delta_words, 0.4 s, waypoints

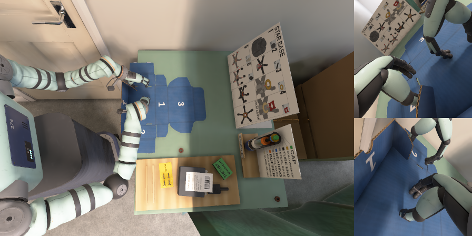R -104 912 305, -4 99 -11, 30 11 95, 36, tips 13 15 104, 18 64 106, 3 64 106. L -127 886 416, 13 99 1, -99 13 -5, 50, tips 12 -8 104, 18 -71 105, 4 -70 106. Base. Camera 930, 6 96 27, 100 -7 0

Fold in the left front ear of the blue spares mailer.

R right 1 down 13 near 2 tipnear 2 open 9t500500500i501515500m500502501 L left 25 down 17 near 31 tipleft 7 close 1t501500500i500500500m500500500 B500500500
